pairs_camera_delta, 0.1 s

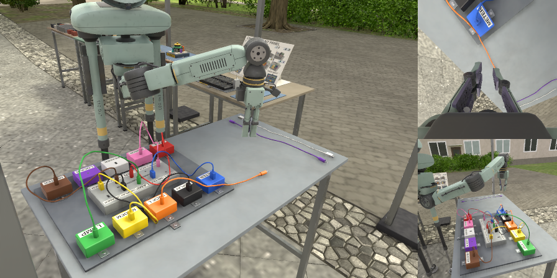R 125 -31 977, -4 89 46, -9 -46 88, 22. Base. Camera 628, 3 -89 -46

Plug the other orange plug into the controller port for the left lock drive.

position x=+41 y=-4 z=+29 rotation rx=+0.9 ry=-16.2 rz=-8.9 | base forward=+0 left=+0 turn_left=+0.0
